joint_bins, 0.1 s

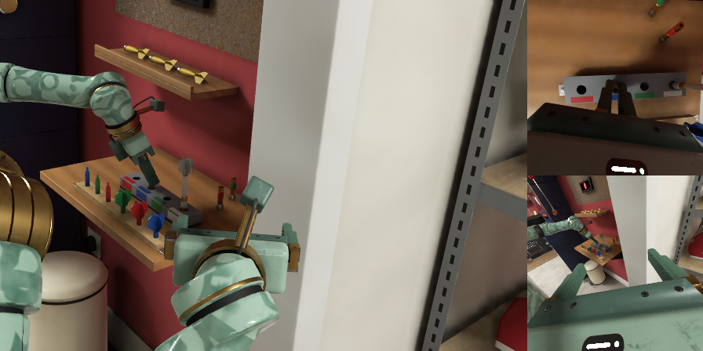R joints -9 38 59 142 -86 81 -54, 367 -302 264, 63 75 -17, 77 -64 0, 110. L joints 83 57 -75 104 -140 81 13, 605 279 52, 43 -10 -90, -21 -98 1, 11. Torso joints 203. Base. Camera -51 -810 616, 61 69 -39, 77 -63 9

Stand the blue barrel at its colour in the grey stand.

128 128 128 128 128 128 128 255 128 128 128 128 128 128 128 0 128 128 128 128
